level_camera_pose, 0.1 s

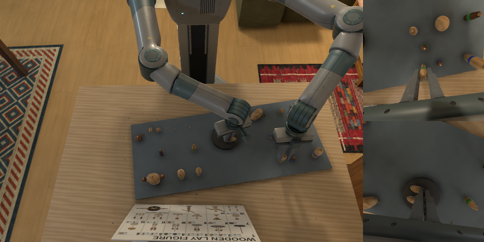R 133 1037 482, -3 99 10, -95 0 -33, 5. L 345 1026 390, 1 98 -17, 100 0 6, 21. Base. Camera 1089, -5 88 48, 100 6 0
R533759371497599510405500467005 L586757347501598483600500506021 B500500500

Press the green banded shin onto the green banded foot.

R533762371497599510406500467000 L586757347501599483600500506000
